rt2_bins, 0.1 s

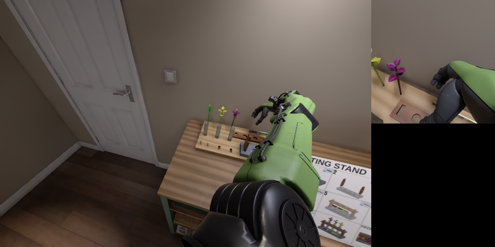R 209 -819 172, 27 28 -92, 47 -87 -13, 72, tips 14 3 124, 24 90 125, 6 90 126, -10 40 66. Base. Head -49 40. Camera 106 -65 673, 51 -57 -65, -75 -66 0

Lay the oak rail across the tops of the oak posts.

0 118 128 110 124 133 125 64 128 128 128 128 128 128 128 128 128 128 128 128 128 128 128 128 128
